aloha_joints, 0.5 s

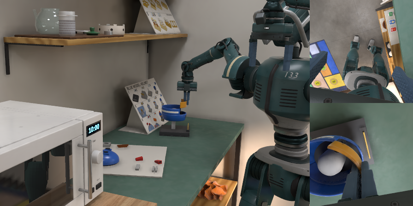R joints 59 135 -111 65 -48 64 50, -115 -740 182, -1 -1 -100, -72 69 0, 3. L joints 153 30 -111 97 -36 99 -119, 332 119 508, 0 0 -100, 0 -100 0, 110. Torso joints 492. Base. Camera 1262 796 619, -59 -78 -21, -80 60 2
[2.675, 0.529, -1.934, 1.699, -0.628, 1.732, -2.073, 1.00, 1.021, 2.352, -1.931, 1.142, -0.842, 1.110, 0.878, 0.03, 0.492, 0.000, 0.000, 0.000]

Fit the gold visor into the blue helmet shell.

[2.675, 0.528, -1.934, 1.698, -0.628, 1.732, -2.072, 1.00, 1.081, 2.311, -2.011, 1.122, -0.844, 1.059, 0.875, 0.00, 0.492, 0.000, 0.000, 0.000]
